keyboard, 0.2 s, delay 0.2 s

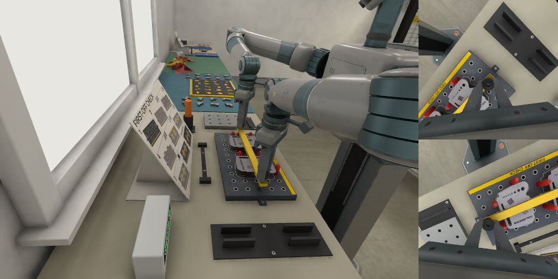R 170 421 905, 0 100 0, -47 0 -88, 30. L 194 419 547, 0 100 0, -59 0 -81, 31. Base. Camera 485, 3 49 87, 100 -6 0

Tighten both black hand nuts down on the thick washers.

R> e22 x30 L> e23 x31
